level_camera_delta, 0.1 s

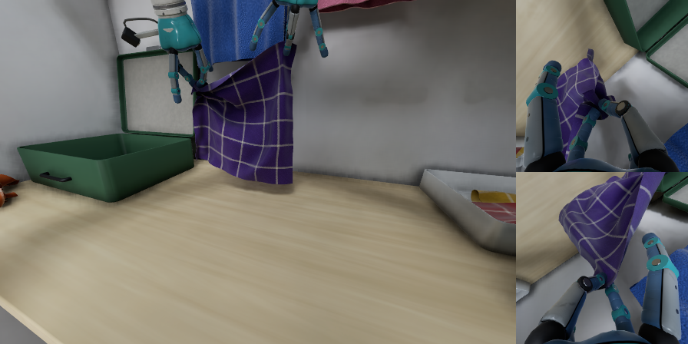R 64 -114 475, -7 86 51, 9 -50 86, 0, tips 0 1 123, 75 0 122, 0 8 126, -83 0 119. L -152 -49 489, 7 87 48, -96 -8 28, 0, tips 0 2 122, 75 0 122, 0 -10 122, -83 0 119. Base. Head 4 20. Camera 1037, 0 34 94, 100 0 0

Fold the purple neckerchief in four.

R500500500500500500501t500528475i500500500m500457458r498500498 L500500500t500474478i500500500m500536468r499500499 E500499
